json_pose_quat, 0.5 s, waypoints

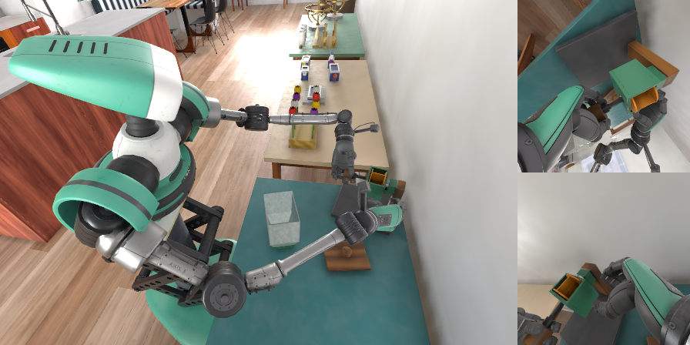R 707 68 880, 7 87 -49, 100 -8 0, 44, tips 15 18 124, 21 78 125, 4 77 125, -12 77 122, -28 80 109. L 621 152 898, -1 -99 11, -2 11 99, 12, tips 15 -37 121, 24 -64 124, 4 -63 124, -11 -47 118, -28 -66 109. Base. Camera 466 -488 1512, -17 71 -69, 98 16 -8
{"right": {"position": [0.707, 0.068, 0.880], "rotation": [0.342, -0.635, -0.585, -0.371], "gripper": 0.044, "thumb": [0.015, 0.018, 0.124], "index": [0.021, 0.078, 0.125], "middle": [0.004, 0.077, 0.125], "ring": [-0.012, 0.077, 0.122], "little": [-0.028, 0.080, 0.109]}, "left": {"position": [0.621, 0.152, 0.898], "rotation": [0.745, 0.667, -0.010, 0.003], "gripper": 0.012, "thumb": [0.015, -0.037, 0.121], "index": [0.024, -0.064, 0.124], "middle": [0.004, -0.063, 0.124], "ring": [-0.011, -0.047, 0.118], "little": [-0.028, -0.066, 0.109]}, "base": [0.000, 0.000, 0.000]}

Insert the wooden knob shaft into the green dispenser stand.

{"right": {"position": [0.738, 0.065, 0.888], "rotation": [0.310, -0.688, -0.515, -0.408], "gripper": 0.047, "thumb": [0.015, 0.016, 0.124], "index": [0.021, 0.077, 0.125], "middle": [0.004, 0.077, 0.126], "ring": [-0.012, 0.078, 0.122]}, "left": {"position": [0.625, 0.156, 0.894], "rotation": [0.744, 0.668, 0.001, 0.003], "gripper": 0.000, "thumb": [0.017, -0.058, 0.110], "index": [0.020, -0.054, 0.121], "middle": [0.004, -0.055, 0.120], "ring": [-0.012, -0.051, 0.118]}, "base": [0.000, -0.001, 0.000]}
